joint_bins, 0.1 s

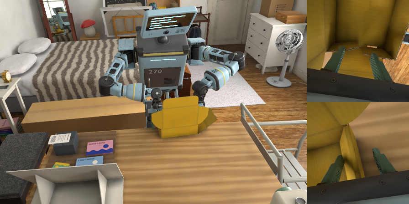R joints 104 26 -99 112 40 -80 91, 522 -65 842, 56 2 -83, 5 -100 0, 64. L joints 125 38 -111 105 95 -68 -26, 493 159 880, 0 -10 -100, -100 0 0, 56. Torso joints 409. Base. Camera 1683 -152 1767, -84 4 -54, 7 100 -3

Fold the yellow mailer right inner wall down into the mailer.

128 128 128 128 128 128 128 55 128 128 128 128 128 128 128 131 128 128 128 128
